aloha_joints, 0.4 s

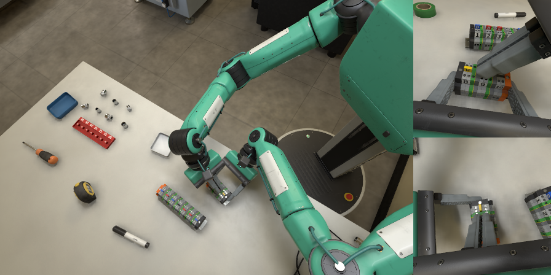R joints 54 17 -47 84 -100 93 -57, 607 3 64, -20 54 -82, 94 33 -1, 3. L joints 82 7 -113 103 -154 103 124, 596 0 31, 81 29 -51, 34 -94 0, 81. Torso joints 625. Camera 635 147 777, -8 -41 -91, -93 37 -9
[1.437, 0.125, -1.967, 1.799, -2.683, 1.793, 2.160, 0.73, 0.936, 0.291, -0.827, 1.466, -1.741, 1.627, -0.988, 0.03, 0.625]

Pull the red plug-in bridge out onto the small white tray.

[1.430, 0.127, -1.968, 1.795, -2.679, 1.781, 2.160, 0.54, 0.954, 0.291, -0.821, 1.474, -1.728, 1.642, -0.970, 0.00, 0.625]
